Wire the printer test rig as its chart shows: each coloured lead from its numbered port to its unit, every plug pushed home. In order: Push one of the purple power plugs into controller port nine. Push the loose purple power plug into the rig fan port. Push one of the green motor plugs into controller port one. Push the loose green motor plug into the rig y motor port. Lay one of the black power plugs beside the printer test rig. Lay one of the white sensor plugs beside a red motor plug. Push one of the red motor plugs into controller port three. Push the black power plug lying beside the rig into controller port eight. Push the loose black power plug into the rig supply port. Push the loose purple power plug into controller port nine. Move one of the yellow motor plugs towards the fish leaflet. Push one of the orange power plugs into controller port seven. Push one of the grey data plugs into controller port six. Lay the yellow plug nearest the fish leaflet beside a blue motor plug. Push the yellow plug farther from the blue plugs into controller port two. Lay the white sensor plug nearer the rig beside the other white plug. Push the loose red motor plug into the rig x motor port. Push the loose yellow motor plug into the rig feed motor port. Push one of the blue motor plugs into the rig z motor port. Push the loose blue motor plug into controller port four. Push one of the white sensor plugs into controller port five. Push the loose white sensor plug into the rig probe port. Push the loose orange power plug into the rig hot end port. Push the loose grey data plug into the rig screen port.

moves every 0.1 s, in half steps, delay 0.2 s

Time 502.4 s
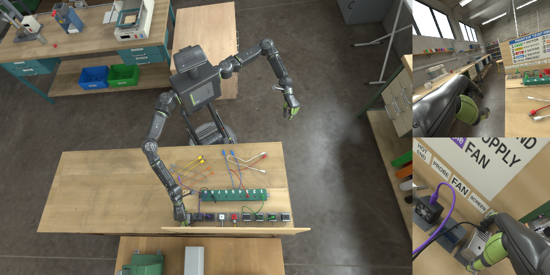C563 R414855287504598479515479403090t515494625i524599625m507599625r490540566l479540560e369787381 L580816434482579441456547577013t515473624i515433626m506457574r490460566l478461559e556778552

R497496524502504500500
R499496524504506501500
R499496524504506501500
R499496524504506501500
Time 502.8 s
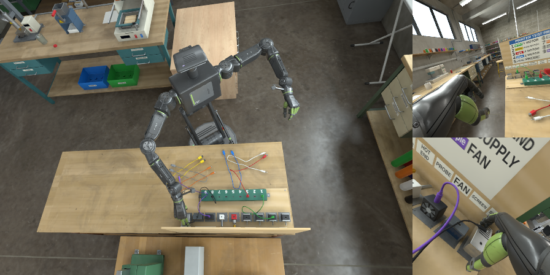C563 R414855291503598480514480403090t515494625i524599625m507599625r490540566l479540560e366785382 L580816434482579441456547577013t515473624i515433626m506457574r490460566l478461559e556778552

R497498526504506501500
R499496526504506501500
R497496522504506499500
R500494512
